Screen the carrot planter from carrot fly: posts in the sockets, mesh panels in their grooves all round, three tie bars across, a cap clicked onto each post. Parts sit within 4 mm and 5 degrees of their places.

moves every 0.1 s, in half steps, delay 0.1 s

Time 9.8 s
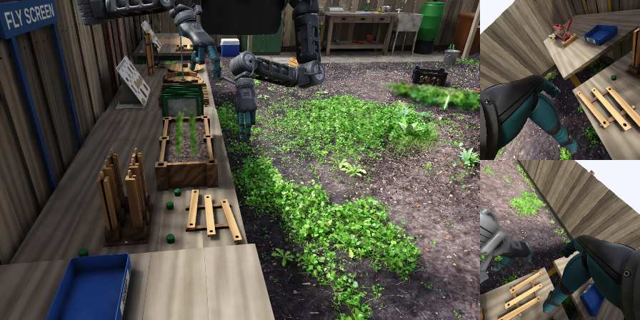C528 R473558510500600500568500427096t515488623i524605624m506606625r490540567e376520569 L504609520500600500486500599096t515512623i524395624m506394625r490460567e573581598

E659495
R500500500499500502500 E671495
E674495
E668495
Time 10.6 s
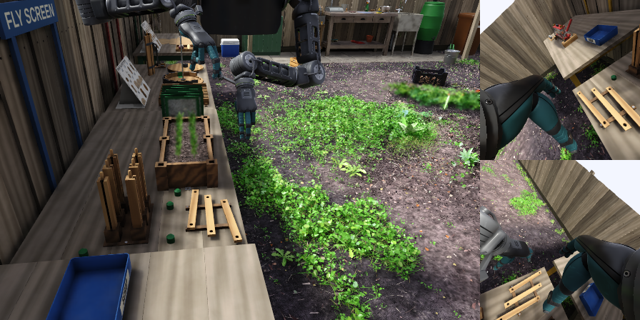C528 R473558510500600500568500427096t515488623i524605624m506606625r490540567e376520569 L504609520500600500486500599096t515512623i524395624m506394625r490460567e573581598

hold
hold
hold
hold
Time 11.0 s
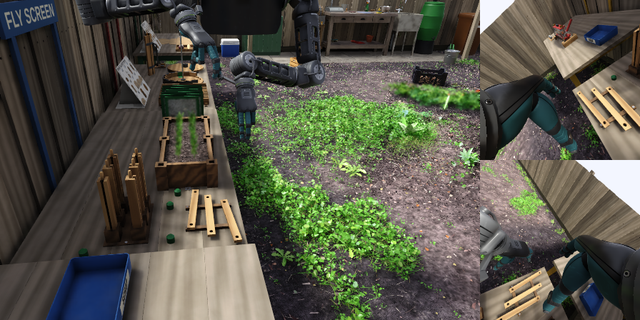C528 R473558510500600500568500427096t515488623i524605624m506606625r490540567e376520569 L504609520500600500486500599096t515512623i524395624m506394625r490460567e573581598

hold
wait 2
Rt500510501i500486501m500489500 L521494488500504500500t500490501i500514501m500511500
Rt500512501i500485501m500488500 L543486472500508500500t500488501i500515501m500512500
Rt500513501i500487500m500488500 L571478456500510500500t500487501i500513500m500512500
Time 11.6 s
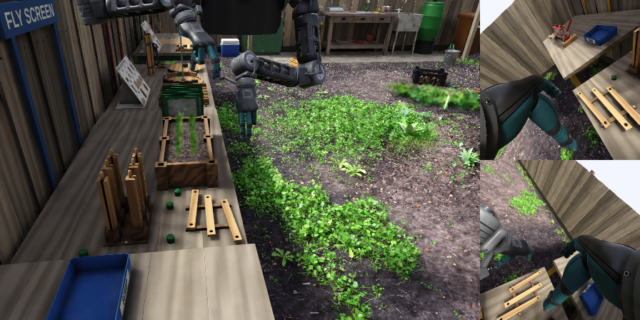C528 R473558510500600500568500427085t515496624i524594626m506598625r490540567e376520569 L508608518500600500489500599085t515504624i524406626m506402625r490460567e576580597

R504500499t500512500i500489500m500488500 L583472448500512500500t500488500i500511500m500512500
R523506497500498500500t500513500i500489500m500488500 L592470444500514500500t500487500i500511500m500512500
R551512493500494500500t500512500i500495500m500488500 L592470442500516500500t500488500i500505500m500512500
R580518491500490500500t500505500i500496500m500495500 L594470443500516500500t500495500i500504500m500505500e563468485
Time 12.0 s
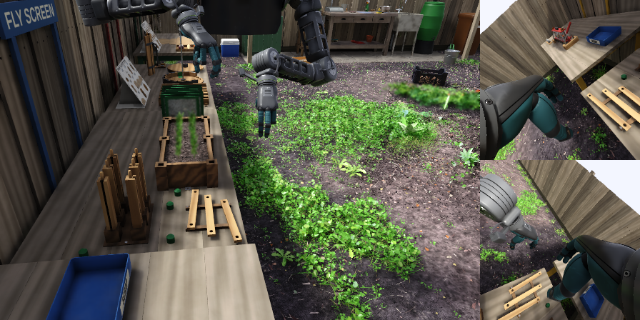C528 R477559509500600500569500428057t515510624i524582625m506584625r490540567e379522565 L525603507500600501498499600057t515490624i524418625m506416625r490460567e587576595

R597520486500488500500t500504500i500498500m500496500 L594470443500516500500t500496500i500502500m500504500e561464485
R605522486500486498500t500503500i500496500r500500499 L594468443500514500500t500492499i499506499m500504499r500500499e554464485
R608524485500486500500t501516498i499491499m500492498r500500497 L592470442500514500500t500498500i500502500m500502500e548466486
R607524487498486500500t500505500i500497500m500497500r500500499 L592470442500514500500t501489499i500506500m500507499r500500498
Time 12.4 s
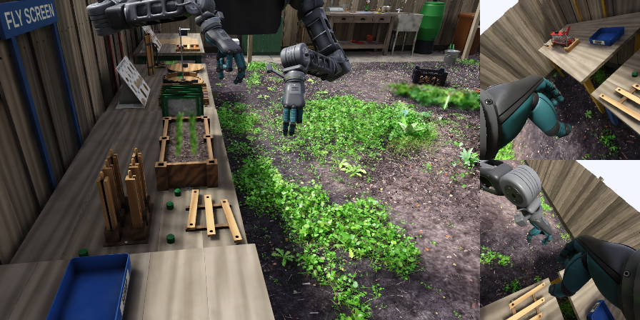C528 R497563506500600501575501434047t515517624i523578625m506579625r490540565e395527553 L544597496500600501509499600046t515483624i523422625m506421625r490460566e598569592

R609524487498486500500t500498500i500502500m500501500r500500501 L592470442498516500500t500503500i500498500m501499500r500500501
R608524485498486500500 L592468442498516500500i500498500r500500501
R608524485500486500500t500494500 L592470444500516500500
R610524485500486498500e597508468 L594470443500514502500
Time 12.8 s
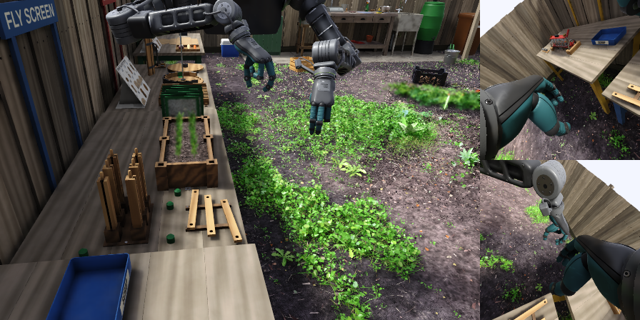C528 R519569503499600500581501442049t515515624i523579625m506580625r490540566e414531544 L562591484501600500520500598049t515485624i524421625m507421625r490460566e605561588

R610524485500486498500 L594470443500514500500
R607524487498486500500 L592470442500514500500
R607524487498486500500 L590470442500516500500
R608524485498486500500 L590472444498514500500
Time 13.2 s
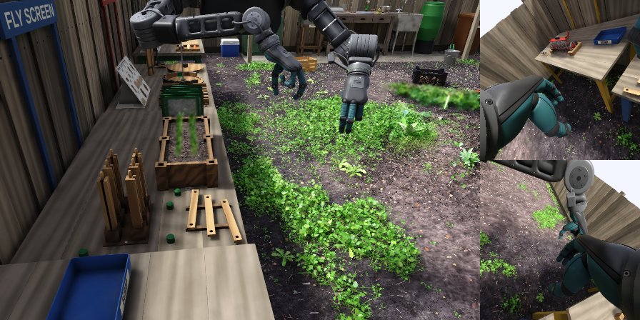C528 R541573500500600500587500450051t515514624i523579625m506580625r490540566e434532539 L581585473500600501530499596050t515486624i524421625m507421625r490460566e608553581

R608524485500486500500 L583474448498514500500
R605524486500486500500 L566478459500510500500
R599522489498488498500e604490510 L547484471500508500500
R578518490498490498500e584482510 L523492487
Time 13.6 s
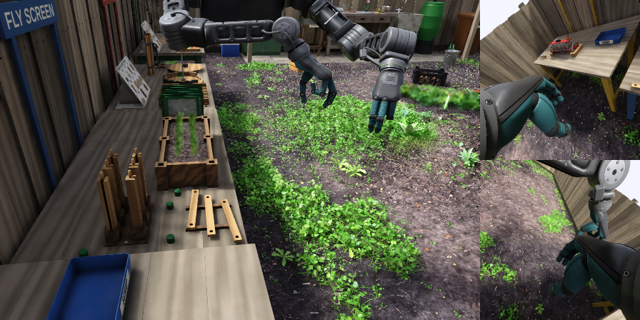C528 R562578498500600501591501459051t515514624i523579625m506580625r490540566e457532540 L595580464500600501537500593050t515486624i524421625m507421625r490460566e606544574

R553512493498492500500e560476507
R526506495e530484504 L498500500
R509502498
hold
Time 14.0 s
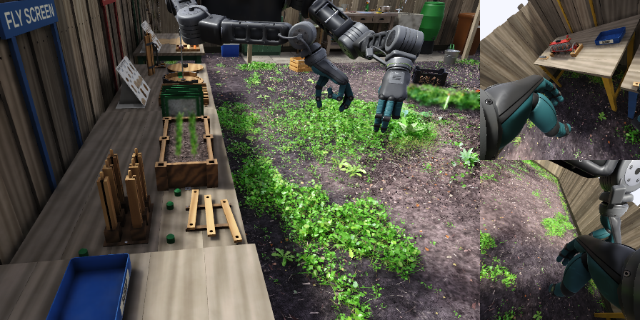C528 R569580496500600500593500462051t515514624i523579625m506580625r490540566e465529541 L596580464500600500537500593050t515486624i524421625m507421625r490460566e606544573

hold
hold
B500500498
B500500491
B500500482
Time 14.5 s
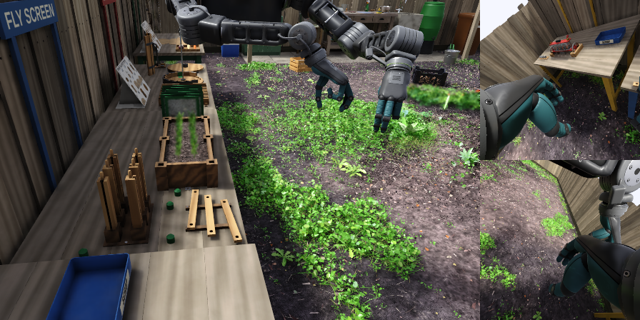C528 R569580496500600500592500462051t515514624i523579625m506580625r490540566e464529542 L595580463500600500538500593050t515486624i524421625m507421625r490460566e606544573

B500500471
B500500461
B500500451
B500500443
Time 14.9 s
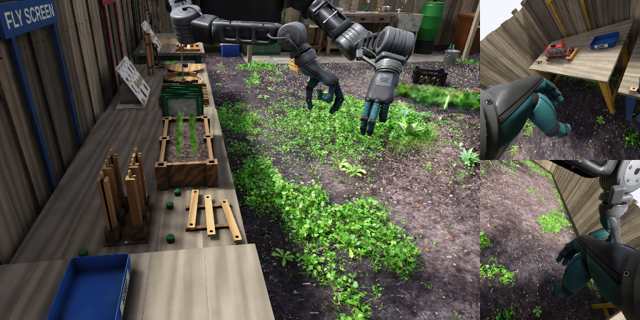C528 R556580491500600500589500454051t515514624i523579625m506580625r490540566e455529546 L580580456500600500546500589050t515486624i524421625m507421625r490460566e599544562

B500500435
B500500429
B500500423
B500500418
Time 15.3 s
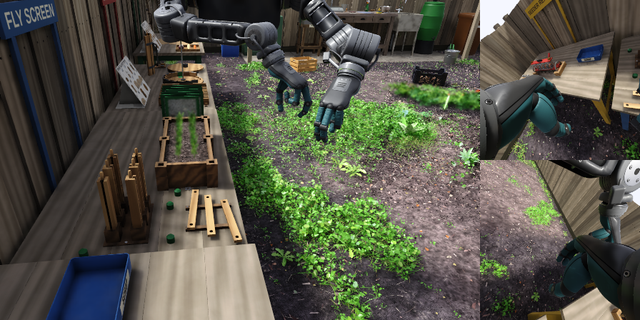C528 R529580483500600500579500438051t515514624i523579625m506580625r490540566e439529556 L546580444500600500561500579050t515486624i524421625m507421625r490460566e583544545

B500500415
B500500413
B500500412
B500500412
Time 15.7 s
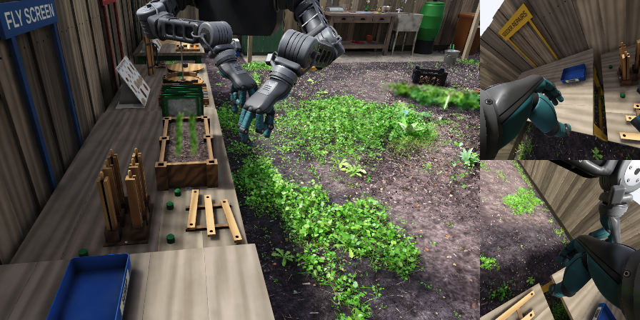C528 R493580481500600500562500422051t515514624i523579625m506580625r490540566e422529574 L500580439500600500578500563050t515486624i524421625m507421625r490460566e559544528

B500500413
B500500416
B500500420
B500500426
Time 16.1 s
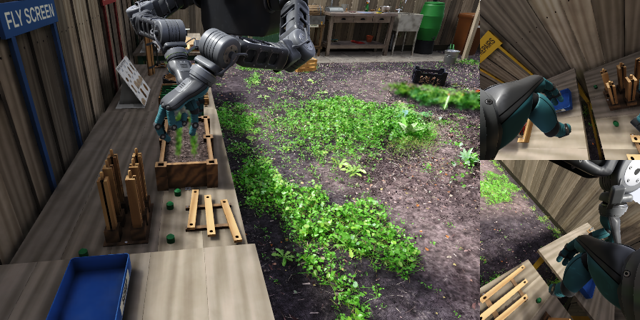C528 R456580488500600500542500409051t515514624i523579625m506580625r490540566e410529594 L454580445500600500591499542050t515486624i524421625m507421625r490460566e533544517

B500500432
B500500439
B500500447
B500500456
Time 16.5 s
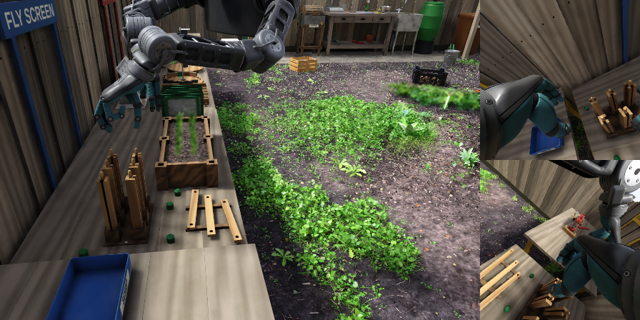C528 R430580498500600500524500403051t515514624i523579625m506580625r490540566e404529611 L419580457500600500597499525050t515486624i524421625m507421625r490460566e512544514

B500500466
B500500476
B500500486
hold
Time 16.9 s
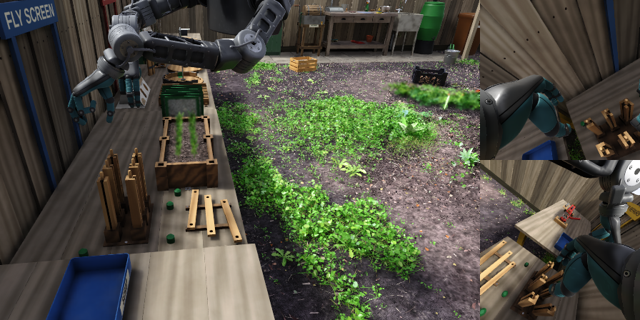C528 R418580505500600500515500401051t515514624i523579625m506580625r490540566e402529618 L404580465500600500599500516050t515486624i524421625m507421625r490460566e503544513

hold
hold
R500502500 L500502500
R500512500e500512500 L500510500e500510500
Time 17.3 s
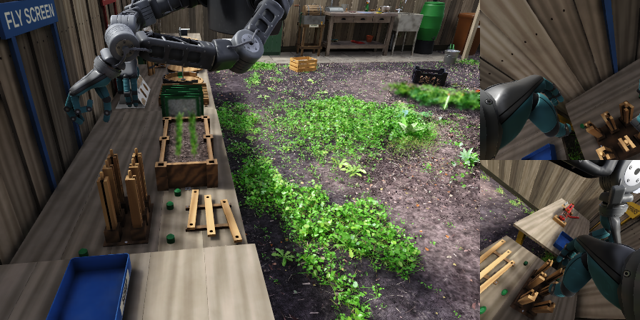C528 R417580506500600500515500401051t515514624i523579625m506580625r490540566e402529618 L403580466500600500599500516050t515486624i524421625m507421625r490460566e503544513

R500524500e500526500 L500524500e500524500
R500540500e500540500 L500540500e500540500
R500548500e500546500 L499550501e499548501
R500560500e501552501 L499558501e500552503
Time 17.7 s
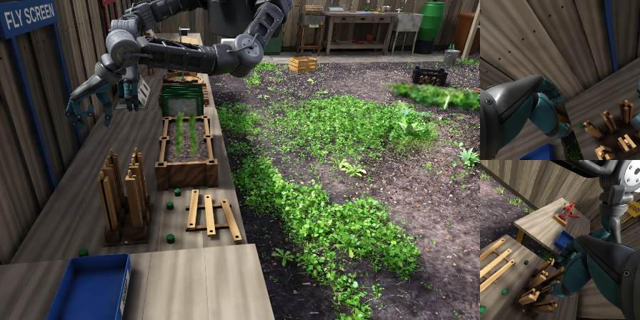C528 R417586506500600500515500401051t515514624i523579625m506580625r490540566e403536618 L403586466500600500599500516050t515486624i524421625m507421625r490460566e503551513

R500554500e501550501 L500554500e501548501
R499550501e500548500 L501548499e500546500
R500542500e499544501 L501542499e500544500
R500540500e499542501 L500542500e500544500
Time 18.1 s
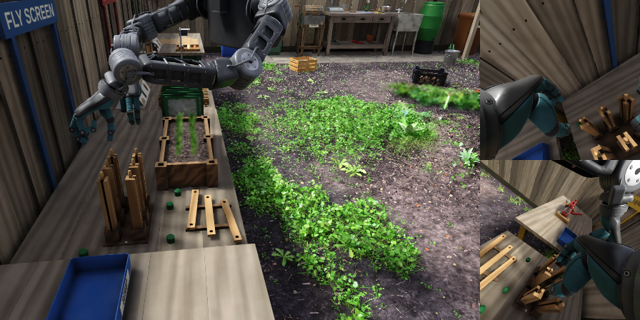C528 R417597506500600500515500401051t515514624i523579625m506580625r490540566e403546618 L403596466500600500599500516050t515486624i524421625m507421625r490460566e503560514

R500542500e500542500 L499542501e500542500
R500542500e500544500 L500542500e500542500
R500542500e500544500 L500542500e500542500
R500540500e500542500 L500542500e500542500
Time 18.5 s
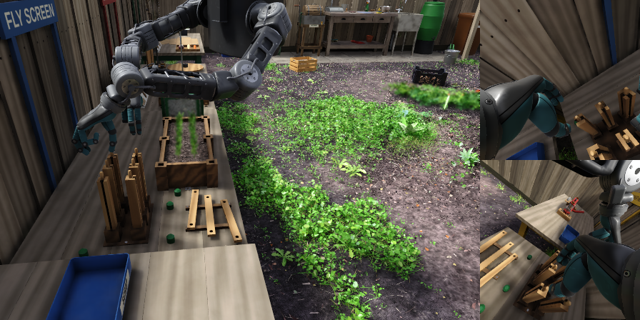C528 R417605506500600500515500401051t515514624i523579625m506580625r490540566e403554618 L403605466500600500599500516050t515486624i524421625m507421625r490460566e503569514

R500542500e500542500 L500542500e500542500
R500542500e500542500 L500540500e500542500
R500542500e500540500 L500542500e500542500
R500536500e497538500 L500538500e499540499
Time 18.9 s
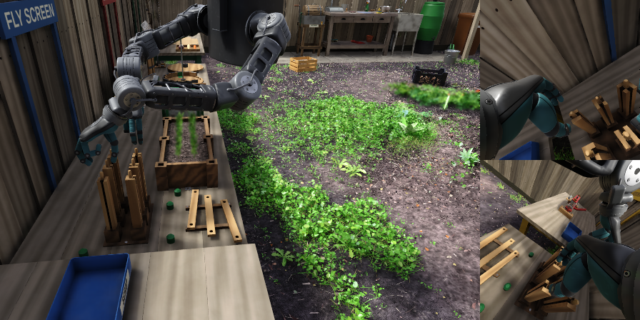C528 R417614506500600500515500401051t515514624i523579625m506580625r490540566e403563618 L403613466500600500599500516050t515486624i524421625m507421625r490460566e503577514

R499526499e497534500 L500526500e500536497
L500512500
hold
hold
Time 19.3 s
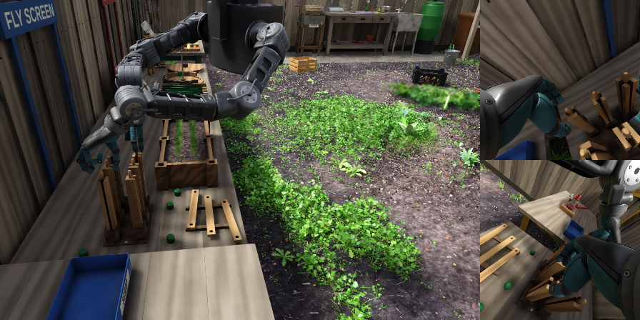C528 R417618506500600500515500401051t515514624i523579625m506580625r490540566e402567618 L403618466500600500599500516050t515486624i524421625m507421625r490460566e503582513

hold
R501504501
hold
R494510503500502500500t500506500i500495500m500495500 L494508503t500495500i500505500m500504500
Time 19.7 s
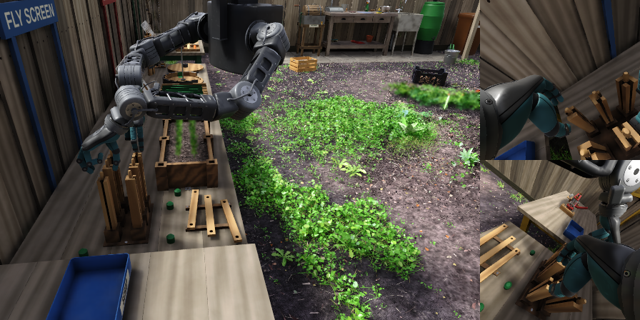C528 R418618506500600500515500401051t515514624i523579625m506580625r490540566e403567618 L403618466500600500599500516050t515486624i524421625m507421625r490460566e503582513

R485526510500504500500e488500510 L489526509500502500500
R478548515500506500500i500495500e485502513 L485546513t500495500i500505500m500504500
R481560512500506500500t500504500i500495500m500495500e495512509 L488562510500502500500t500496500i500505500m500504500
R492566506t500503500i500495500m500495500 L494562503t500497500i500505500m500504500
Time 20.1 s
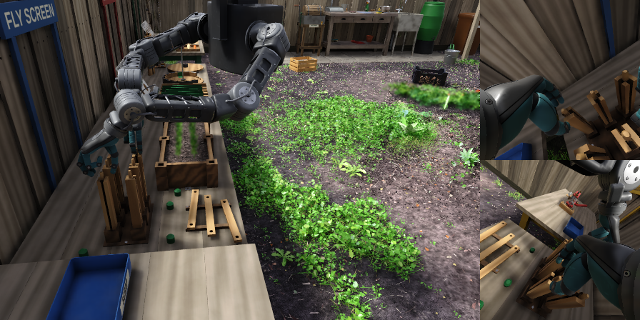C528 R414624508500600500512500401040t515520624i523574625m506575625r490540566e401568620 L401624468500600500599500515041t515481624i524426625m507425625r490460566e501584515

R500562500t500503500i500495500 L500558500t500497500i500505500m500504500
R501546499t500503500i500495500m500495500 L500542500t500497500i500505500m500504500
R499524499t500503500i500495500m500495500 L500522500t500497500i500505500m500504500
Rt500504500i500495500 Lt500497500i500505500m500504500
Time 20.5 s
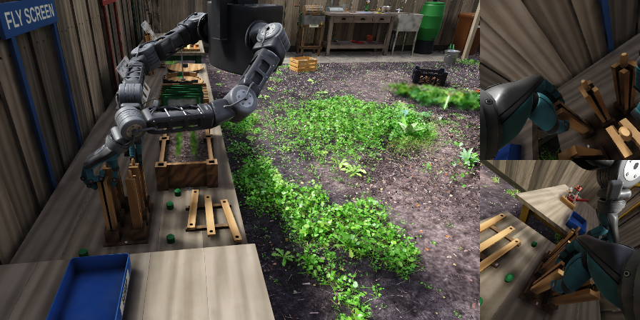C528 R414635508500600500511500401031t515523624i523568625m506569625r490540566e403572620 L401634468500600500599500514031t515477624i524432625m507430625r490460566e500586517

R500500500t500504500i500495500m500495500 Lt500497500i500505500m500504500
R501500501t500501500i500497500m500495500 Lt500496500i500505500m500504500
Rt500499500i500500499m500498500 Lt500501500i500500499m500504500
Rt500510498i499495499m500497499r500500499 Li500499499m500504500
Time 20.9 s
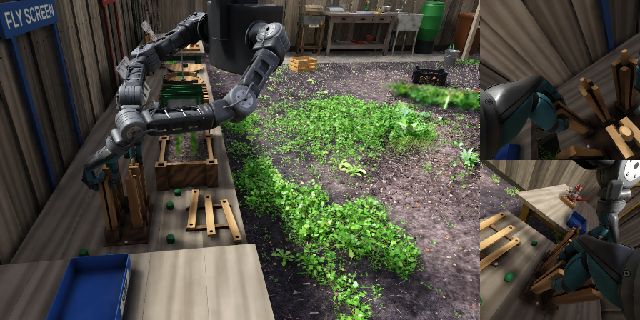C528 R414635508500600500511500401026t515524625i524564626m506564626r490540566e403572620 L401634468500600500599500514026t515476624i524436626m507434625r490460566e500586517

Rt502522494i499491497m500493497r500500497 Lt500495499i499504499m500501500
R500488500t503531490i498486496m500489495 L500488500t501482496i499510498m499504498r500500498
R500464500t503528490i498486495m500488494r500500497 L500464500t502472492i498514496m499509496r500500497
R500436500t503528490i498484495m499487494r500500497 L499438499t503471490i498515495m499512494
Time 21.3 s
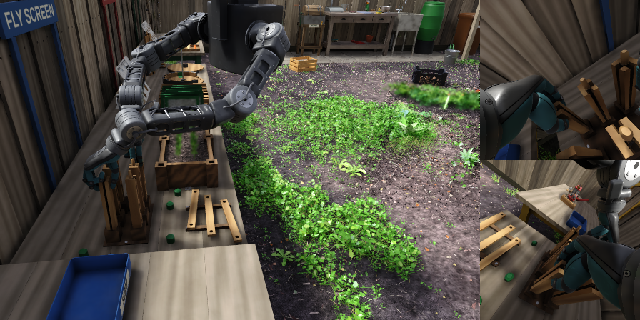C528 R414634508500600500511500401023t515527624i523564625m506564625r490540564e402571620 L401633468500600500599500514023t515475624i524437625m506435625r490460565e500586517

R499420499 L499420499i498516495r500500497
R499420504r500500497e479460505 L500412500m499513495r500500497
R502430516e474464514 L500402500
R504444537r500501497e463474531 L500392500r500500497
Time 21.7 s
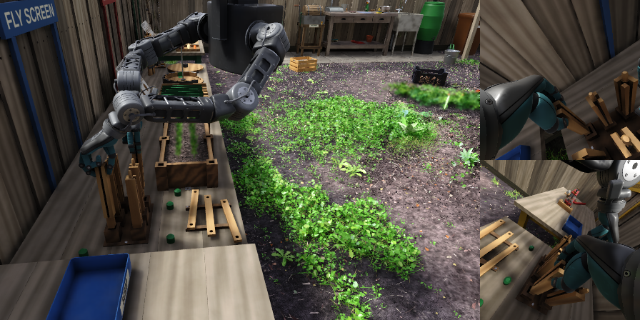C528 R414619508500600500511500401022t515527624i524564626m506564625r490540560e398564622 L401617468500600500599500514022t514474624i525437626m506436625r490460562e501581514

R506460561e452488551 L500382500
R510468583501498499500e443488570 L500380500r500499497
R513472603r500501498e442502585 L500378500
R513470614501498499500 L503380506
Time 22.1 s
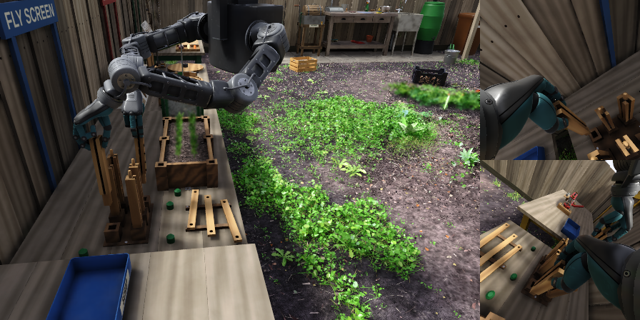C528 R416611521500600500512500401022t515527624i524564626m506564625r490541558e387562634 L401594468500600500599500514022t514474624i525437626m506436625r490459558e498571511

R514470620500498500500 L512382517i497516494r500499498
R513470617 L528396535
R513470609501498499500 L546418557
R513474597 L563446576t504472491r499499499
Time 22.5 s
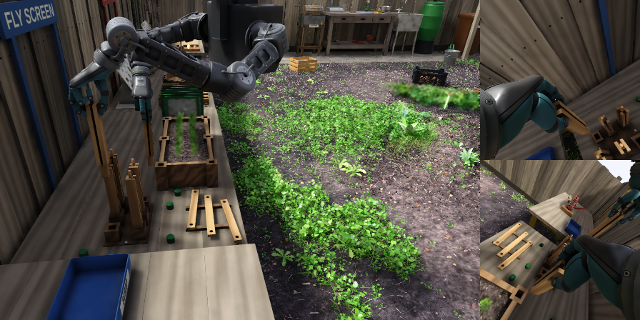C528 R418604544500600499513499401022t515527624i524564626m506564625r490542556e379562653 L404572472500600500599500514022t514474624i525437626m506436625r490458556e500566508

R511480582503498500500 L573474588e566536485
R509486572 L578494592e575540488
R509492566501498499500 L576506594501500499500
R506502561501498499500 L575518593
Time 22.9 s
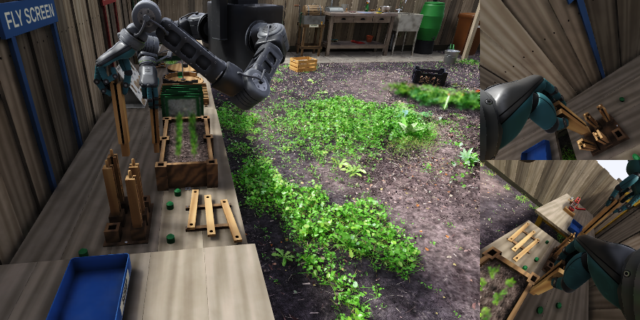C528 R421600561500600500514500401022t515527624i524564626m506564625r490542556e375561666 L419566489500600499599500515022t515474624i525438625m506436625r489457556e514573506

R504518548 L569540587
R504522531 L557570570
R503516514 L537596546
R500504503500498500500 L521612525
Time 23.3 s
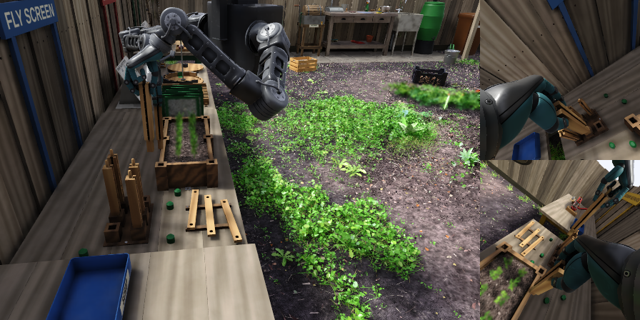C528 R422603569500600500515500401022t515527624i524564626m506564625r490542556e375562673 L431576505500600499599500515022t515474624i525438625m506436625r489457556e528583508

R499500499 L507616510
L501604501i497517494m500512495
L500582500
L500552500
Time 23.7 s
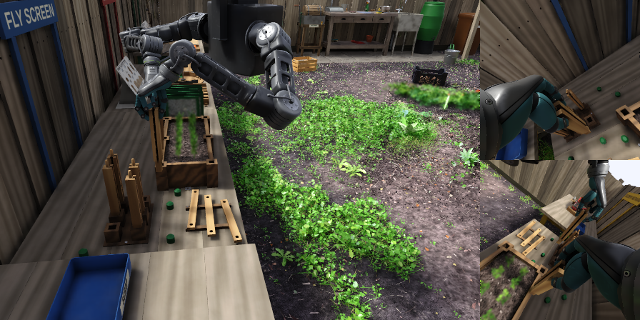C528 R422604569500600500515500401022t515527624i524564626m506564625r490542556e375562673 L433597507500600500599500515022t514474624i525438625m506436625r489457556e537590512

L500524500
hold
hold
hold
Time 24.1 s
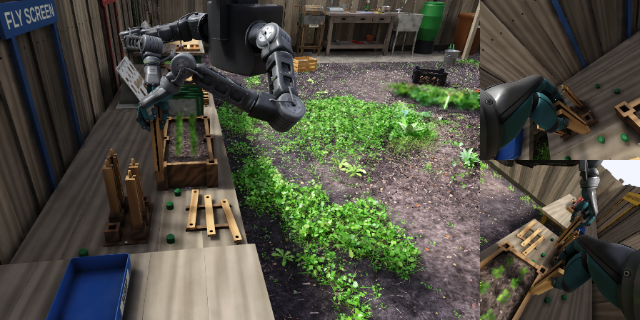C528 R422604569500600500515500401022t515527624i524564626m506564625r490542556e375562673 L433602507500600500599500515022t514474624i525438626m506436625r489457556e539591513

Lt505471490m499511495
hold
L497498500
hold
hold
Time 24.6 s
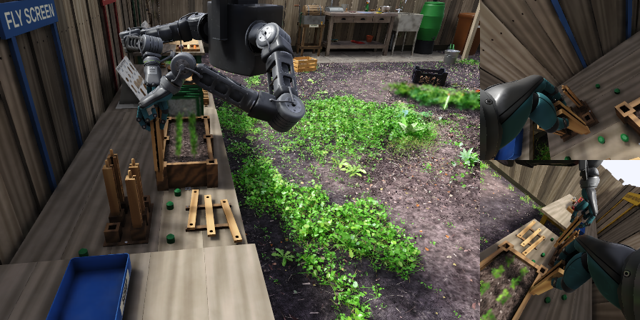C528 R422604569500600500515500401022t515527624i524564626m506564625r490542556e375562673 L433602507500600500599500514022t515474624i525438626m506436625r489457556e538591513

hold
hold
B498496499
B493489499
